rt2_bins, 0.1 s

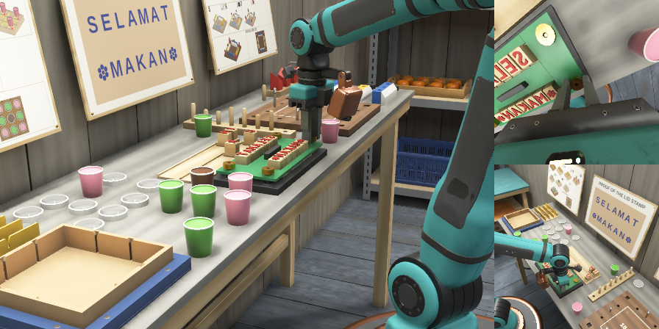R 376 -218 51, 0 0 -100, -34 -94 0, 23. Camera -34 1165 455, 36 -88 -31, -93 -38 -1

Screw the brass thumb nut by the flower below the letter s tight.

0 128 127 128 128 128 129 166
